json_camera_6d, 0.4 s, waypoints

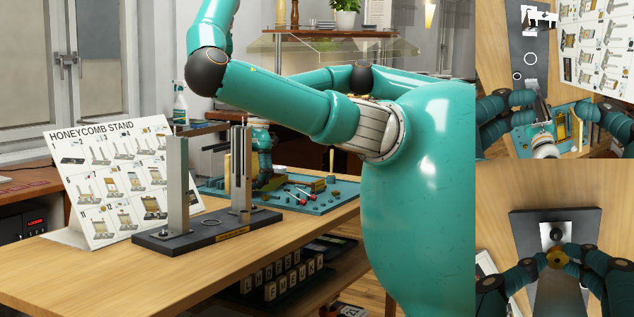R 39 66 1647, -10 99 8, 74 13 -66, 15, tips 0 -16 145, 12 17 145, -12 16 146. L -71 -170 1463, -19 88 43, -69 -43 58, 38, tips 0 28 129, 12 -27 131, -12 -27 131. Base. Camera 480, 0 -98 -19
{"right": {"position": [0.039, 0.066, 1.647], "rotation": [0.669, 0.004, 0.743, 0.736, 0.131, -0.664], "gripper": 0.015, "thumb": [0.000, -0.016, 0.145], "index": [0.012, 0.017, 0.145], "middle": [-0.012, 0.016, 0.146]}, "left": {"position": [-0.071, -0.170, 1.463], "rotation": [-0.693, 0.186, -0.696, -0.695, -0.429, 0.577], "gripper": 0.038, "thumb": [0.000, 0.028, 0.129], "index": [0.012, -0.027, 0.131], "middle": [-0.012, -0.027, 0.131]}, "base": [0.000, 0.000, 0.000]}

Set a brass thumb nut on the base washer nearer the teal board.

{"right": {"position": [0.038, 0.069, 1.648], "rotation": [0.669, 0.004, 0.743, 0.736, 0.131, -0.664], "gripper": 0.001, "thumb": [0.000, 0.004, 0.136], "index": [0.012, 0.001, 0.139], "middle": [-0.012, 0.001, 0.140]}, "left": {"position": [-0.071, -0.170, 1.464], "rotation": [-0.693, 0.186, -0.696, -0.695, -0.428, 0.578], "gripper": 0.038, "thumb": [0.000, 0.028, 0.129], "index": [0.012, -0.027, 0.131], "middle": [-0.012, -0.027, 0.131]}, "base": [0.000, 0.000, 0.000]}
